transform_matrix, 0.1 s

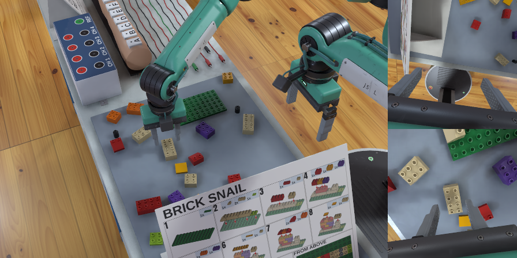R 764 -206 71, -1 0 -100, -99 15 1, 49. L 522 49 298, 1 0 -100, 0 -100 0, 110. Base. Camera 981 574 1020, -24 -62 -75, -92 39 -3
right matrix: -0.154 -0.988 -0.012 0.764 -0.988 0.154 0.001 -0.206 0.001 0.012 -1.000 0.071; gripper: 0.049
left matrix: 1.000 0.001 0.005 0.522 0.001 -1.000 -0.001 0.049 0.005 0.001 -1.000 0.298; gripper: 0.110
base: 0.000 0.000 0.000

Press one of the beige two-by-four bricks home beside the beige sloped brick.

right matrix: -0.154 -0.988 -0.012 0.763 -0.988 0.154 0.000 -0.205 0.001 0.012 -1.000 0.065
